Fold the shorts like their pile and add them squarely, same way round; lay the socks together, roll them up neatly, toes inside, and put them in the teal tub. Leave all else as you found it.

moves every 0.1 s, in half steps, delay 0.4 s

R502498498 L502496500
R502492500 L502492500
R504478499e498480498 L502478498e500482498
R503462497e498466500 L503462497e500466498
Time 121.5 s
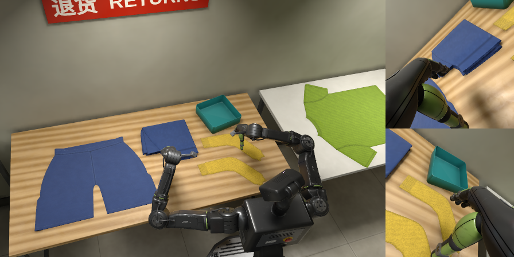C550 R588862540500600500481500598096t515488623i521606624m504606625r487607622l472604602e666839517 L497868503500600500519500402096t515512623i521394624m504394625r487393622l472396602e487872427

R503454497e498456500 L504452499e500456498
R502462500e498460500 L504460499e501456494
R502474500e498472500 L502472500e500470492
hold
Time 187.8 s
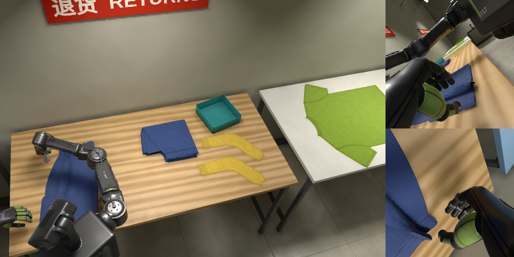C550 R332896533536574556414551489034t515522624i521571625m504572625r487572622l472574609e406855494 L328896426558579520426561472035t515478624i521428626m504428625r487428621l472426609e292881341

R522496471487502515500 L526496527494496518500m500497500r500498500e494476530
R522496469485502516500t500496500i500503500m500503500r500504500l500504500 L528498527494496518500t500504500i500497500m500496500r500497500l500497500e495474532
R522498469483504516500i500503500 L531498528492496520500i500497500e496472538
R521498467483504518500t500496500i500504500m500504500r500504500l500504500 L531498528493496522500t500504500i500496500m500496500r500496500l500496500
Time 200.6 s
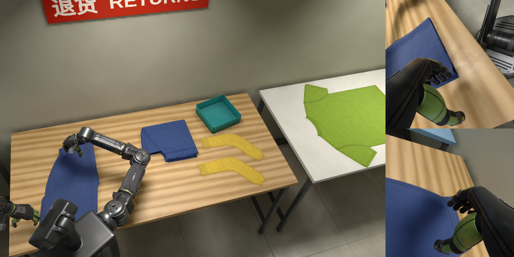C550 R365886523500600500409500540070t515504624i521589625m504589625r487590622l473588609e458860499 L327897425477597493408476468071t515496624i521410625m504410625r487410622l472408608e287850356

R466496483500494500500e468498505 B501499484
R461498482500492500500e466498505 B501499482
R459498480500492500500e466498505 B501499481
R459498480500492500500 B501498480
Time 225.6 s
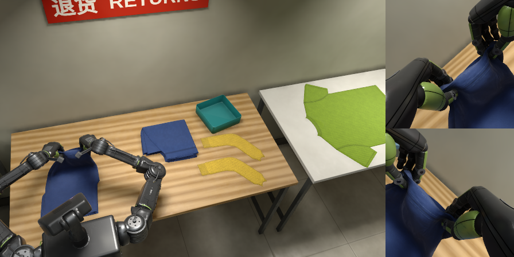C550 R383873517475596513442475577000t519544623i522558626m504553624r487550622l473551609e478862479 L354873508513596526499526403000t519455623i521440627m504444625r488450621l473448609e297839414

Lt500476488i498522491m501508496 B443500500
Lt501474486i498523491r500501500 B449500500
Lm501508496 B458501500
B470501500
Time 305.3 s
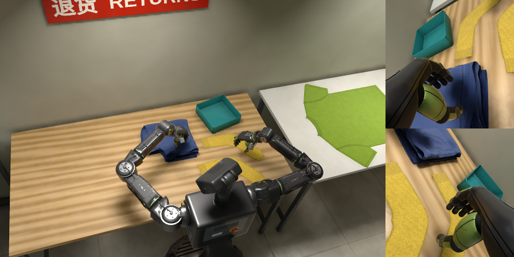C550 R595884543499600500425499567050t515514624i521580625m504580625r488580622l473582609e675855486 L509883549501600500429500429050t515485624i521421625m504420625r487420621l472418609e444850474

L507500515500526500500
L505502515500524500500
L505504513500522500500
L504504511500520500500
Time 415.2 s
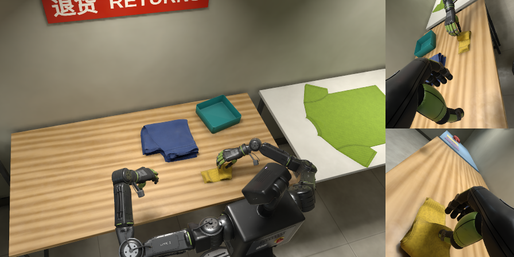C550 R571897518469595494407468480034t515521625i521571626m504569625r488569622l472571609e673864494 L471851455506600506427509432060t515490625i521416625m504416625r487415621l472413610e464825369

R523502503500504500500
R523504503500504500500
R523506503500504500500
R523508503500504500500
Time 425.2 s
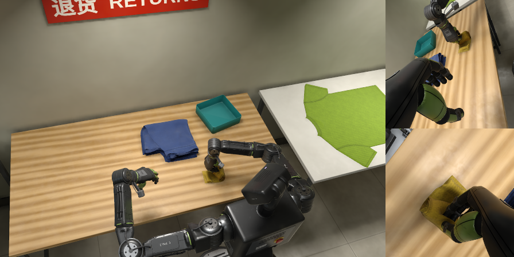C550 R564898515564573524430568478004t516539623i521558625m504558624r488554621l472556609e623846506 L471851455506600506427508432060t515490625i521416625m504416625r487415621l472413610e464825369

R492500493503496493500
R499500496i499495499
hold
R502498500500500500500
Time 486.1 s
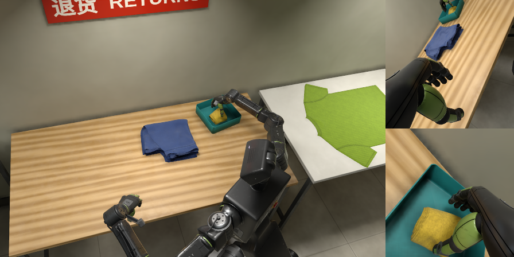C550 R566895624504600493449508585085t514497625i521597626m504596625r487597622l472597606e635845557 L459851422503600508468508406060t515490625i521416625m504416625r487415621l472413610e493825342

R508462490502500502500t500498500
R510462490502500502500t500497500i500502500m500502500r500502500l500502499
R510464490502500502500l500502499
R510468488i500502500m500502500r500502500
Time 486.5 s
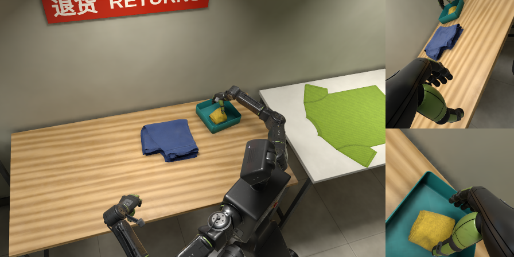C550 R567887623503600495449506586090t515494625i521599626m504600625r487600622l472600605e637842557 L459851422503600508468508406060t515490625i521416625m504416625r487415621l472413610e493825342

R512470487502500502500t500499500
R513472485t500498500i500501500m500502500r500502500l500501499
R517474484
R519474484500500502500i500502499m500502500r500501500l500502499
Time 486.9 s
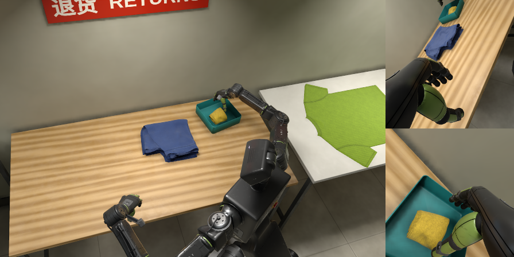C550 R568880621502600497449504586095t515491624i521602625m504602625r487602622l472602604e641840556 L459851422503600508468508406060t515490625i521416625m504416625r487415621l472413610e493825342

R522476481t500499500
R524478478t500499500i500502500r500501500
R526478478502500500500t500499500
R526480478t500499500i499501500m500501500r500501500l500501499
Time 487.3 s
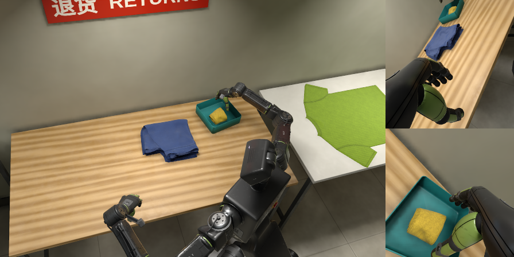C550 R571874618501600498449503586096t515490624i522603625m504604625r487605622l473600605e645837556 L459851422503600508468508406060t515490625i521416625m504416625r487415621l472413610e493825342

R530480477
R531482475500498502500r500501500
R533484472t500499500i500501500
R531488475
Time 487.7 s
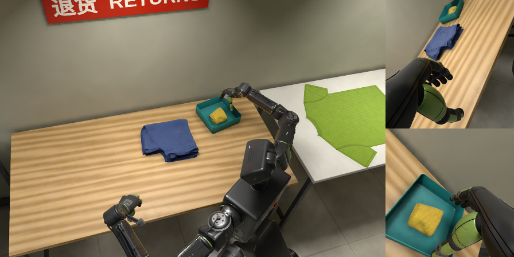C550 R577870614501600499449501586096t515489623i522604625m504605625r487606622l472604603e652834554 L459851422503600508468508406060t515490625i521416625m504416625r487415621l472413610e493825342

R521492483
hold
R500498498500500500500
hold
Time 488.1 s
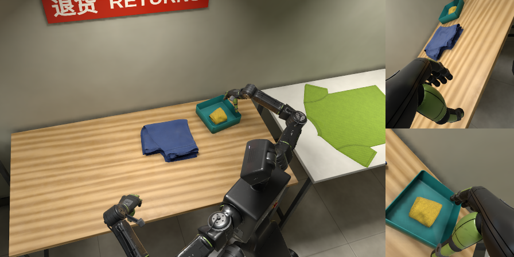C550 R583866609500600500448500586096t515488623i521606624m504606626r487607622l473601604e660830550 L459851422503600508468508406060t515490625i521416625m504416625r487415621l472413610e493825342

Lt500506500i500494500m500494500r500494500l501497499
R505496495 Lt500518500i500483500m500482500r500483500l500488495
R510492488 Lt501519499i500480499m500480500r500479500l500485494
R515490483 Lt500515498m500485499
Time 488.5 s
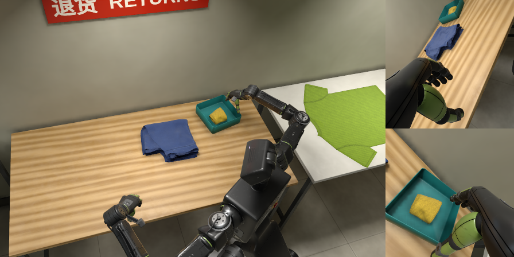C550 R585866607500600500448500586096t515488623i521604625m504606626r487607622l473601604e663828548 L459851422503600508468508406060t515490625i521416625m504416625r487415621l472413610e493825342

R514488481 Lr500494500l500494497
R516488478498500498500 Lm500498500l500497498
R515488476
R517486476
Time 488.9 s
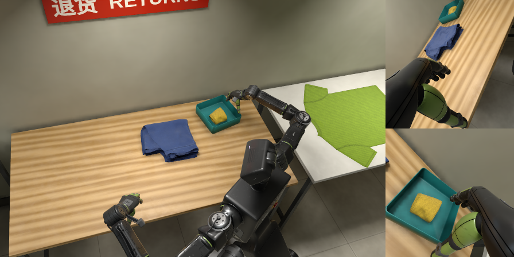C550 R586865606500600500448500586096t515488623i521604625m504606626r487607622l473601604e664827547 L459851422503600508468508406096t515508624i521397625m504397626r487396622l472400605e493825342

R519486473
R520486471498500498500
R520486471
R519484473
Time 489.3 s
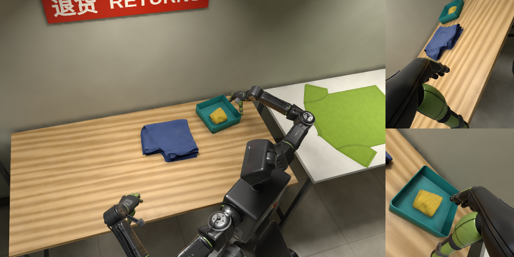C550 R589863601501600499448501586096t515488623i521604625m504606626r487607622l473601604e668824545 L459851422503600508468508406096t515512623i521395624m504394625r487393622l473398604e493825342

R519486473498500498500e520488481
R517486474e517494484
R517486476
R516488478498502500500
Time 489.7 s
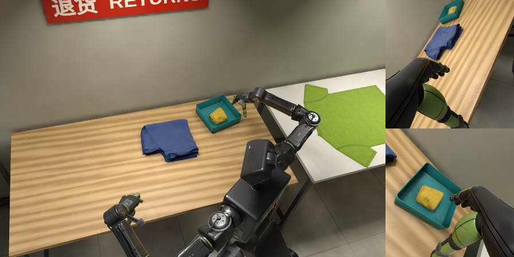C550 R593860595502600498448502586096t515488623i521604625m504606626r487607622l473601604e673819541 L459851422503600508468508406096t515512623i521395624m504394625r487393622l473399604e493825342

R514490481
R513492483498500498500
R509492486
hold
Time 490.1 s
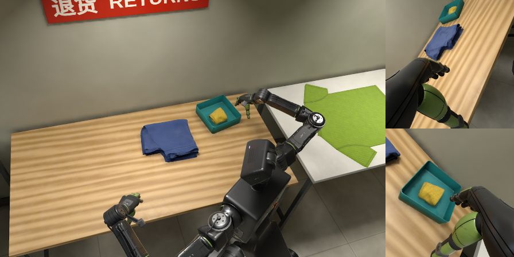C550 R597857590502600497449503586096t515488623i521604625m504606626r487607622l473601604e677817537 L459851422503600508468508406096t515512623i521395624m504394625r487393622l473399604e493825342

R502498498
hold
hold
hold
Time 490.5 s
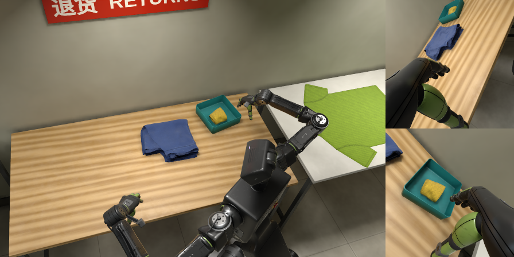C550 R599856586503600496449505586096t515488623i521604625m504606626r487607622l473601604e679815534 L459851422503600508468508406096t515512623i521395624m504394625r487393622l473399604e493825342

hold
hold
R500498502 L500498498
hold
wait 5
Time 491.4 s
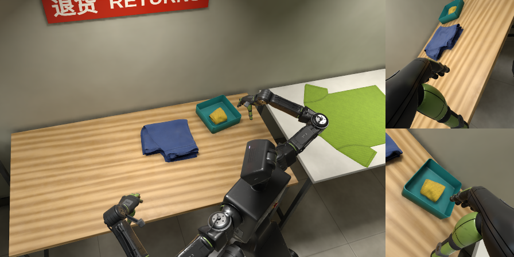C550 R599856586503600496449505586096t515488623i521604625m504606626r487607622l473601604e679815534 L459851422503600508468508406096t515512623i521395624m504394625r487393622l473399604e493825342

hold
hold
hold
hold
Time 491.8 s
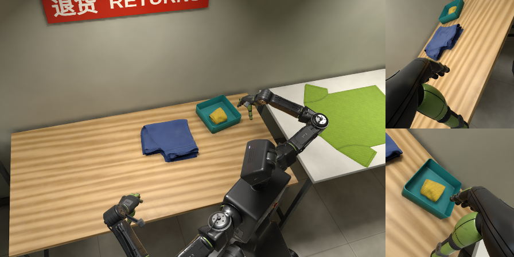C550 R599856586503600496449505586096t515488623i521604625m504606626r487607622l473601604e679815534 L459851422503600508468508406096t515512623i521395624m504394625r487393622l473399604e493825342

hold
hold
hold
hold
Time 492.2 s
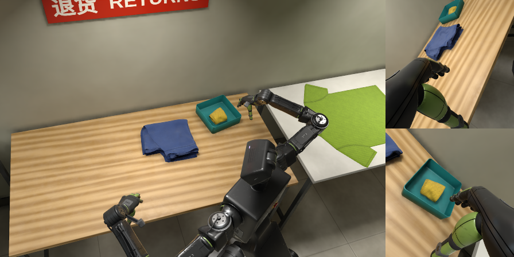C550 R599856586503600496449505586096t515488623i521604625m504606626r487607622l473601604e679815534 L459851422503600508468508406096t515512623i521395624m504394625r487393622l473399604e493825342

done
